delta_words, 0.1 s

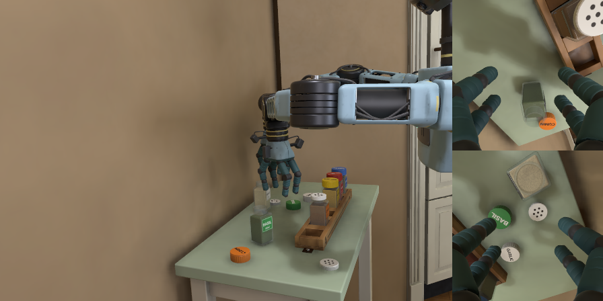R 144 287 1280, 1 100 0, -58 0 82, 66, tips 18 -41 131, 19 41 131, -19 41 131, -19 -41 131. L 129 288 1035, 0 100 1, 54 1 -84, 65, tips 19 41 131, 19 -40 131, -19 -41 131, -19 41 131. Base. Camera 420, -1 17 99, 100 7 0

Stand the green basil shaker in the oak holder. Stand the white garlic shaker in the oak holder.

R left 43 down 7 near 28 ccw 25 open 1t500500500i500500500m500500500r500499500 L left 52 down 8 near 48 ccw 6 open 1t500500500i500500500m500500500r500500500 B500500500
